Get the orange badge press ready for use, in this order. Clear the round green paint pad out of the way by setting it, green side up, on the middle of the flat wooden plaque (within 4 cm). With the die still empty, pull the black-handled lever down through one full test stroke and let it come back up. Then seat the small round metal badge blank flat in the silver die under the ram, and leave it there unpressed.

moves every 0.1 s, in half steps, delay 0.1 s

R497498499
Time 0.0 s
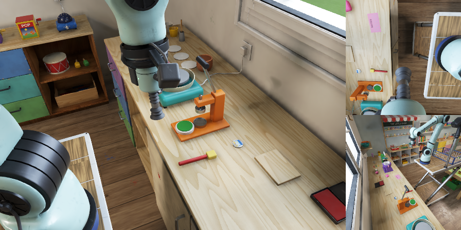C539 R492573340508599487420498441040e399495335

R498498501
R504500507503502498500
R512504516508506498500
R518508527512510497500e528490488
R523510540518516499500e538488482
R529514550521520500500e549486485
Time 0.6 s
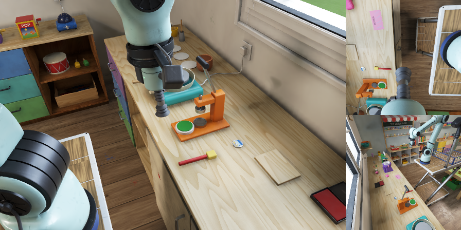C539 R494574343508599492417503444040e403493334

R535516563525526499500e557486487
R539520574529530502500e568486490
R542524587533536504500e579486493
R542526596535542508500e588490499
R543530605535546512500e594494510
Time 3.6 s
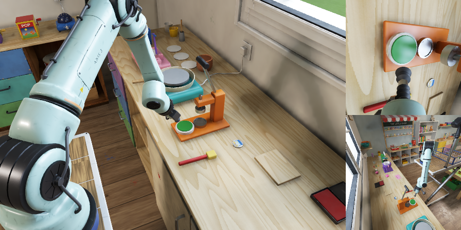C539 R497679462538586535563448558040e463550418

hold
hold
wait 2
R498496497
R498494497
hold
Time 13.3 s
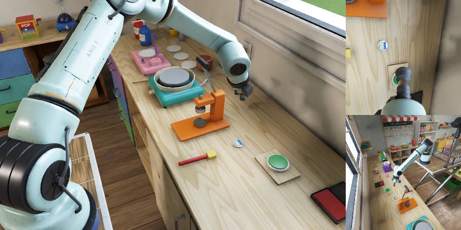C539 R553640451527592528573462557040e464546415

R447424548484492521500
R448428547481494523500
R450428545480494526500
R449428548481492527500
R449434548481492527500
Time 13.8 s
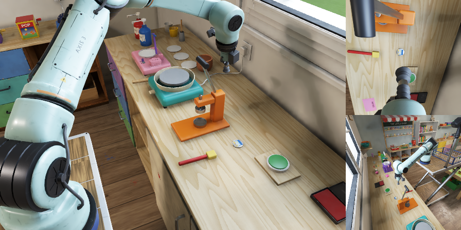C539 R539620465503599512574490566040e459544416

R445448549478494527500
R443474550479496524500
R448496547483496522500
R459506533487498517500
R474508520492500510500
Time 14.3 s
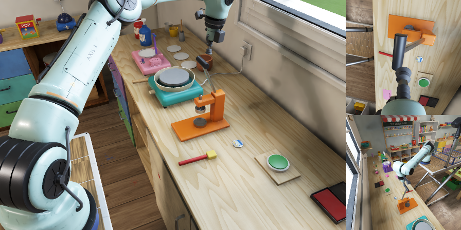C539 R526615478482598494571517568040e465555419

R486504508
hold
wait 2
R499498498
R499500498
R495510496
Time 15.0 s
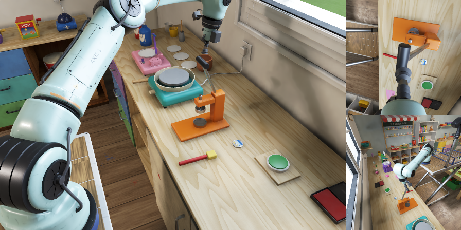C539 R524615479481598493571519568040e466557420

R494520494
R494522494e491512508
R491522493e488510507
R484518493501500497500
R475514489502500492500
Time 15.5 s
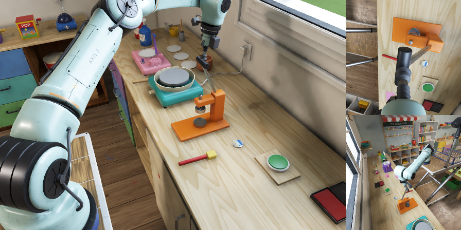C539 R523622478481598492571519568040e462557421

R463520485506500487500
R454526481507500484500
R452532477506500483500
R455536478507500480500
R457542481507500480500
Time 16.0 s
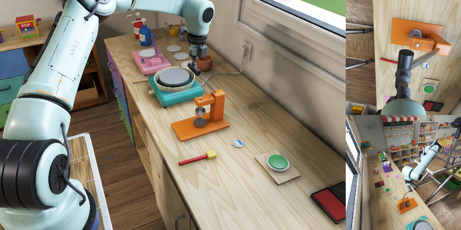C539 R512629474495600498572505569040e442549422

R459544482508500482500
R463548485508500482500
R469550486508500482500
R474554487508500482500
R478554490506500483500e452530509
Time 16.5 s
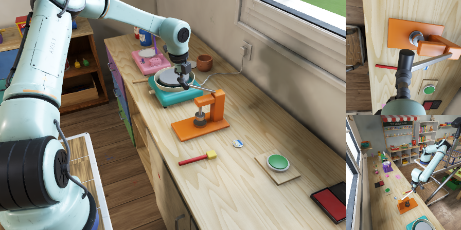C539 R502642470513599506572487568040e426550422

R483552491504500484500e458534511
R487546494505500485500e470530508
R493534495e485522506
R496522498
R499510498
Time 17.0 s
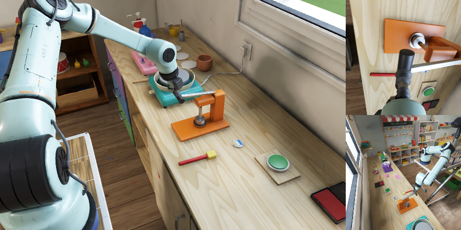C539 R499654468524597509569476568040e419556424

hold
hold
R502486499499500503500
R505466501499500505500
R512448505495500512500
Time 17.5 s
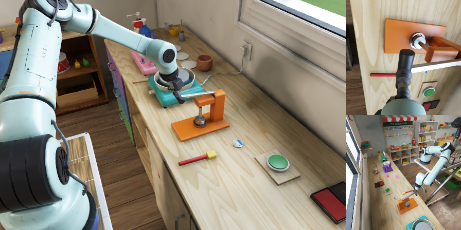C539 R499652468523597509570477568040e420554424

R518436508493500520500
R527434510492500521500
R532436511492500521500
R536438514491500524500
R541440515493500523500
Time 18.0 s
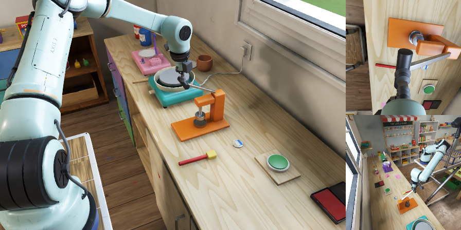C539 R506635472503600501572497569040e435548422

R547446517492500521500
R549452520492500521500
R548458518492500518500
R546466515493500516500
R537476511495500515500
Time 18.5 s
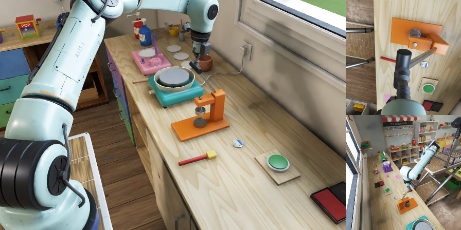C539 R518624477487599494571513569040e453552421

R527480507497500511500
R516474504499500505500
R507470500
R503478498
hold
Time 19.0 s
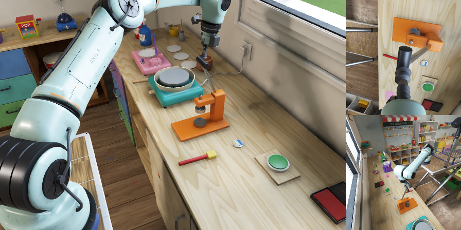C539 R524618478481598492570519568040e465557420

hold
hold
R506490490501500497500e494496501
R515482475502500496500e491482496
R531478454507500491500
R543482435511500487500
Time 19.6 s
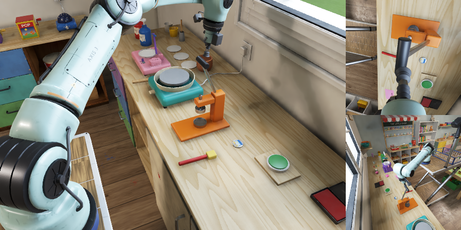C539 R528615473484599495571515569040e463552419

R543502431517500481500
R536528435521500476500
R524544446522502473500
R511552459523502472500e463476496
R505558465523500472500e468482498
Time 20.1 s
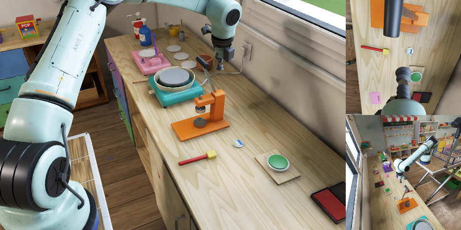C539 R536624458506599514572486568040e455540415

R502562468524500474500e483484494
R503572470524500474500
R507582468520500474500
R512590470516502479500
R517594474511502484500
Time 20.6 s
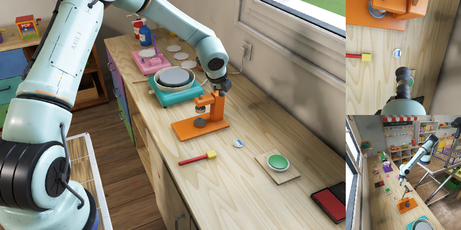C539 R539646449528590533565457562040e460539413

R522598478506500490500
R524598481501500495500e582550494
R524598486499500498500e572564500
R525596488498500501500e557574506
R525592488497500502500e544578511
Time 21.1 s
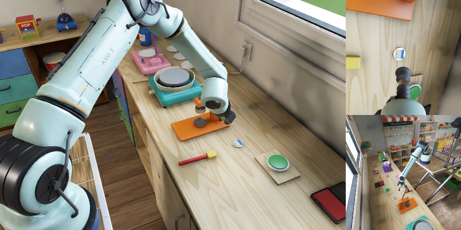C539 R546675445532588534564453561040e480554413

R522582490494500501500
R517560493
R510536494498500501500
R505516497
hold
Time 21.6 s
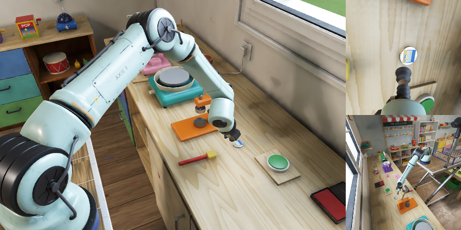C539 R550690443531590531564456563040e485567415

hold
R499496498
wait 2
R504508502498500504500
R511522507492500507500
R519534512488500512500
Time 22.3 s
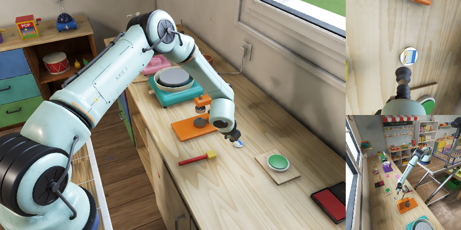C539 R550691443530590530565457563040e484570416

R522540515487500513500
R519534512491500508500
R513520511498500504500
R511512507
R509510507500500500500
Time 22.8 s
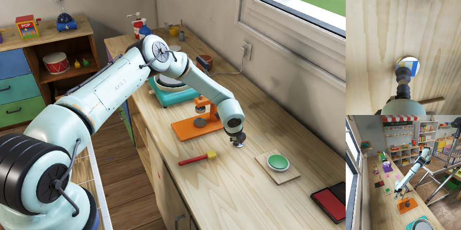C539 R555700447522595522568469567040e480588421

R504506502
R500502500
hold
R499500498500500500460
hold
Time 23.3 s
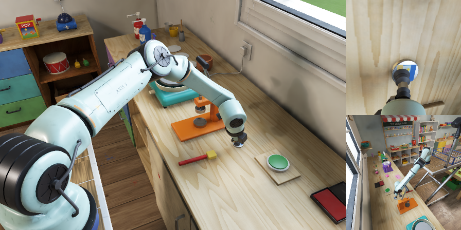C539 R557701448522595522568469567040e481591420

hold
hold
hold
hold
hold
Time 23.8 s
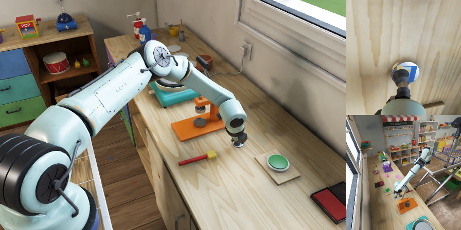C539 R557701448521595521568470567000e481591420

hold
R495488496501500497500
R491474493504500495500
R481454491506502494500
R463444485507504491500
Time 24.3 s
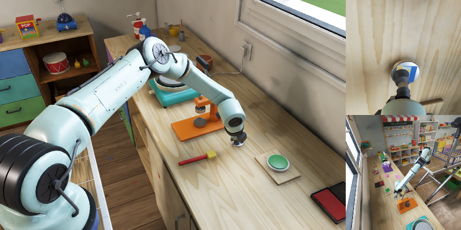C539 R556698447524594523568467566000e480584421

R439450483506508490500
R418462483506514490500e458422504
R409470486506516490500
R409478491506516490500e507422473
R423486503506516490500e557432448
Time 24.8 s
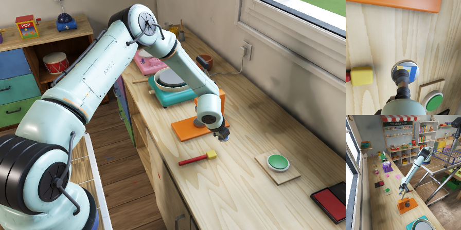C539 R536687443535590525571457556000e474560418

R438488518504514491500e555458456
R446488530507512491500
R447496545508514490500
R450502557507514489500
R458506566507514489500
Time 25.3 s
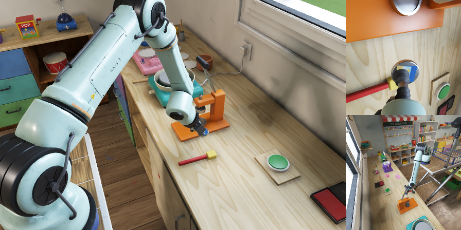C539 R519685451546585524573448544000e476556416

R464508570507514489500
R472508570508512490500
R477510567508510490500
R483506550507506491500
R488502530504504495500
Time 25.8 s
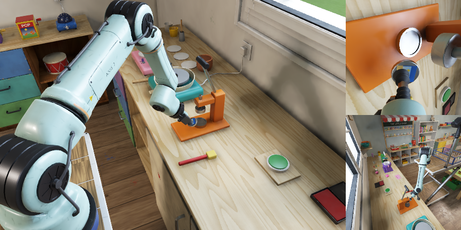C539 R510688470556579523573439531000e470565421

R495500515
hold
hold
R499498498
R500498500
R509500504
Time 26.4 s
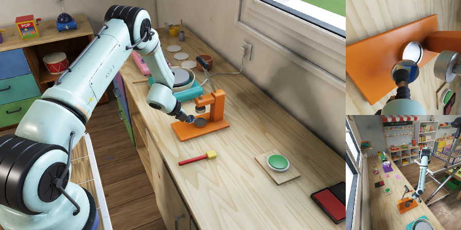C539 R509688473558578524572438530000e469567422

R520502507
R528504509500500500500
R534504510
R529506511
R524506509
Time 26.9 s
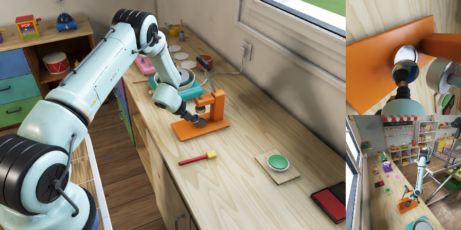C539 R516689475557579523573438530000e476571420

R516506507500500500500
R509508504
R504510500
R499508498
R497506499
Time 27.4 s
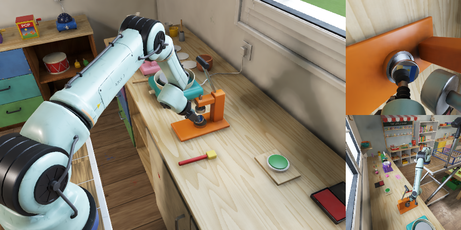C539 R519692476557579523573438530000e478574420

R497506499
hold
hold
hold
R496502498500500500530
hold
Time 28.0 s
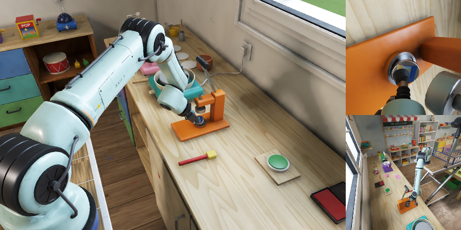C539 R519693477557579523573438530000e478575420

hold
hold
hold
hold
hold
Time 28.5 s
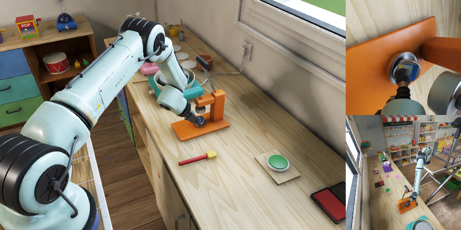C539 R519693476557579523573438530040e477575420

hold
R499498498
R498496497
R498494497
R496494498
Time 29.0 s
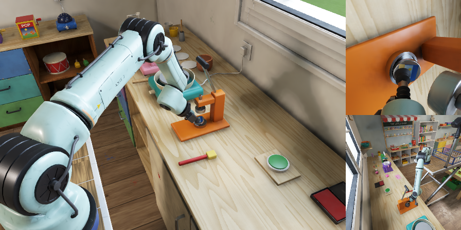C539 R519693476557579523573438530040e477574420

R491490496
R484482493
R469470486502500503500
R448454479502498508500
R436446475505496513500e471424489
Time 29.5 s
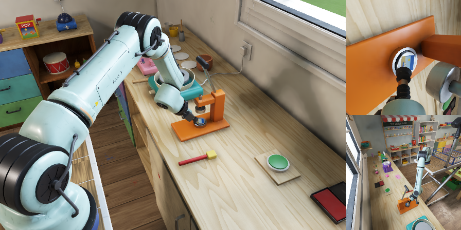C539 R513688474555580524574440529040e474565420

R434446471507496517500
R444454475507496517500
R462468483505496513500
R478482490
hold
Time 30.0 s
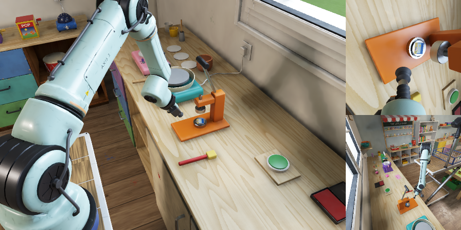C539 R500677468544584531580448529040e469551416

hold
hold
hold
hold
hold
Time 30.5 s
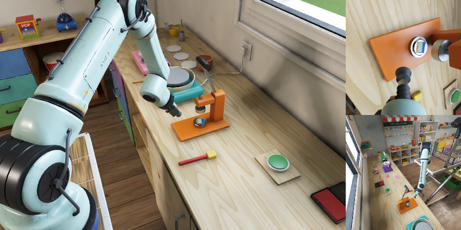C539 R499677468544585530580448529040e469551416

hold
hold
hold
hold
hold
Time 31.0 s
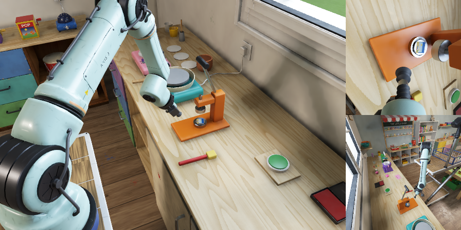C539 R499677468544585530580448529040e469551416

done
